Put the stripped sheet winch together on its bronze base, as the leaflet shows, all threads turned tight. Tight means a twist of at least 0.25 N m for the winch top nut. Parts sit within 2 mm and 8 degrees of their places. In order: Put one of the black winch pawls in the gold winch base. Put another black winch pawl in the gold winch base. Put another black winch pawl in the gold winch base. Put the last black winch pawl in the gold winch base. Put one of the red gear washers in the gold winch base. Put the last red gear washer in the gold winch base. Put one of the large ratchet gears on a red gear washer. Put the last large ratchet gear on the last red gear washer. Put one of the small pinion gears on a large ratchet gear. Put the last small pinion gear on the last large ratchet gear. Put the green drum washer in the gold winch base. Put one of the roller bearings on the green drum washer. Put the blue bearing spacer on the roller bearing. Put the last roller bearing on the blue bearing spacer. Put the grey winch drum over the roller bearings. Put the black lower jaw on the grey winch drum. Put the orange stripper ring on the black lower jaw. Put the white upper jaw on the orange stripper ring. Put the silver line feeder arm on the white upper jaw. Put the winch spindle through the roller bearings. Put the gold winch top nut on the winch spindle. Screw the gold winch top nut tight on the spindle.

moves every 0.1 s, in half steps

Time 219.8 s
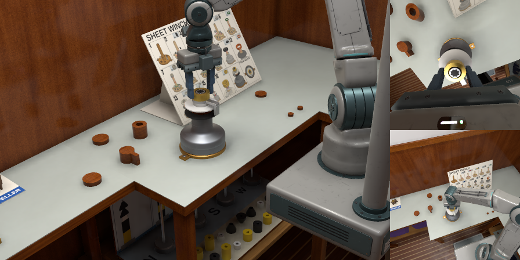C529 R497660586500600500588500547049e578566587

R500500500500526500500
R500500500498568499500
R500500500498598499500
R500500500498608499500
R500500500498608499500
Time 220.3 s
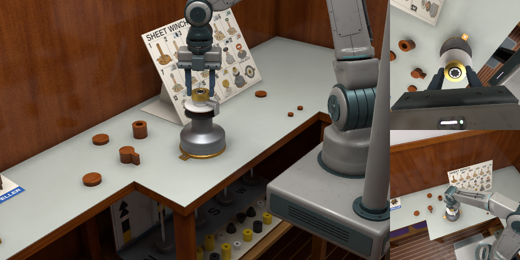C529 R497660586499600500597501477049e576563579

R500500500499608497500
R500500500499608497500
R499502502497610498500
R499502502497610498500
R499502502497610498500e493500493
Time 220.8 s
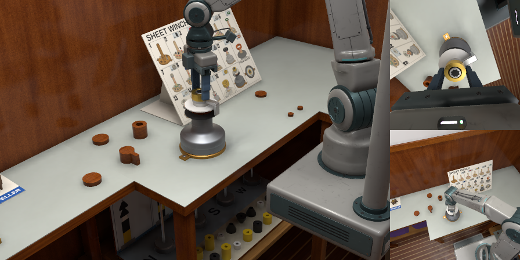C529 R497660586499600501533501406049e574561570

R499502502497608498500
R499502502496608499500
R499502502496610499500
R499502502496610499500
R499502502496610499500
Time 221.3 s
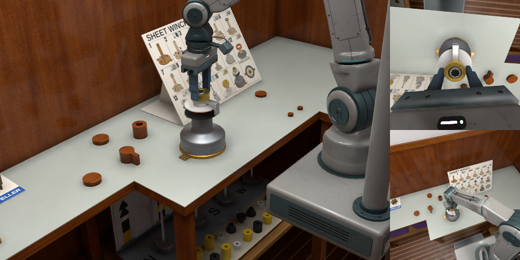C529 R497660586500600501438501422049e572561567

R498502503497610501500
R498502503496610502500
R499502504496610502500
R499502504499608502500
R499502504499610502500e501500498
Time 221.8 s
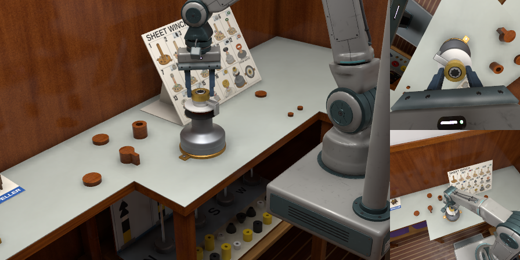C529 R497660586501600500400501510049e571561565

R499502504499610502500
R499500504499610502500
R501500503500610500500
R501500503500612500500
R501500503500588500500
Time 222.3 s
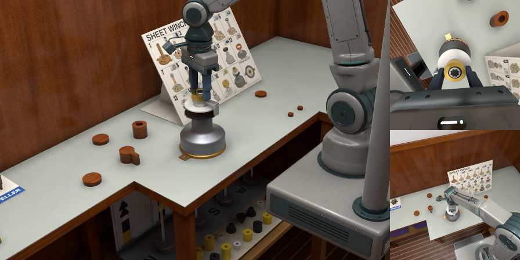C529 R497660586500600500453500588049e571561563

R501500503500544500500
R499500502500514500500
hold
hold
R499500502500538500500
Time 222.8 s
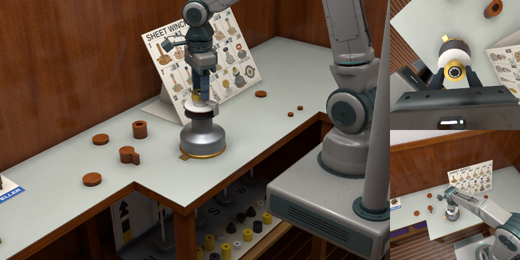C529 R497660586500600500466500594049e571561563

R499500502500572500500
R499500502500558500500
hold
hold
hold
R499500502500506500515
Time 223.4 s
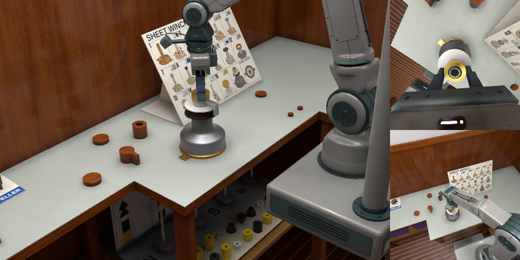C529 R497660586500600500495500600049e571560562

hold
hold
hold
R500488500
R500466500
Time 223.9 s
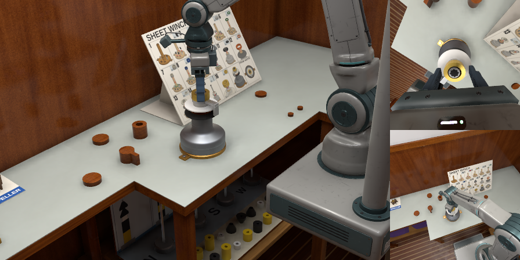C529 R497660586500600500498500600064e571560562

R502442501500500500510
R502424501
R500418500500500500510
R500414500
R500422500498500499506
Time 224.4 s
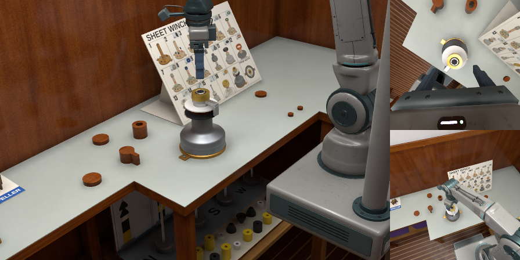C529 R497640586499600500498500600084e576559557

R500434500
R499458502
R500480500
hold
hold
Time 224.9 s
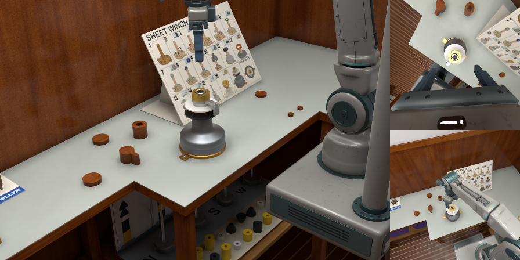C529 R497630586500600500498500600090e578558556

hold
hold
hold
R500502500
hold
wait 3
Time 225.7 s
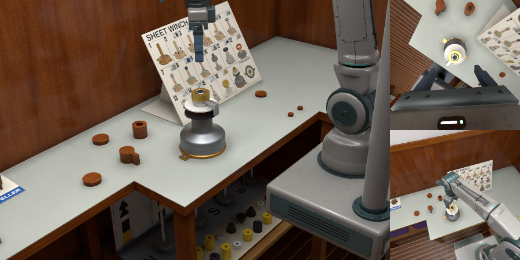C529 R497630586500600500498500600090e578558556

hold
hold
hold
hold
hold
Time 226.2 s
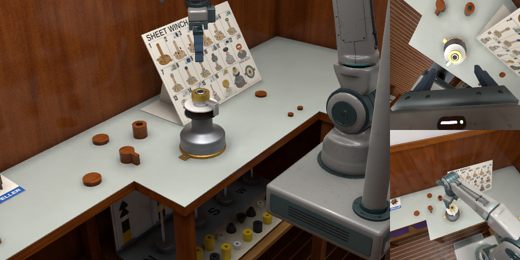C529 R497630586500600500498500600090e578558556

done
